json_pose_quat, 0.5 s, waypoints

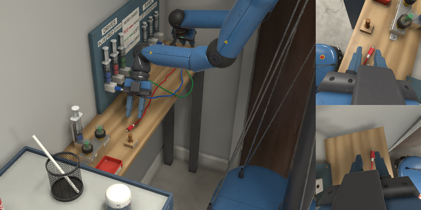R 495 -278 78, -1 -62 -78, -100 1 0, 32. L 491 280 59, -11 61 -78, 98 18 0, 32. Base. Camera -79 1339 976, 33 -74 -59, -91 -41 -1
{"right": {"position": [0.495, -0.278, 0.078], "rotation": [0.236, 0.664, -0.670, 0.232], "gripper": 0.032}, "left": {"position": [0.491, 0.280, 0.059], "rotation": [0.253, -0.603, -0.726, -0.213], "gripper": 0.032}, "base": [0.000, 0.000, 0.000]}

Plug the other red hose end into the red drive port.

{"right": {"position": [0.489, -0.287, 0.047], "rotation": [0.244, 0.629, -0.705, 0.218]}, "left": {"position": [0.496, 0.288, 0.048], "rotation": [0.220, -0.701, -0.633, -0.246]}}
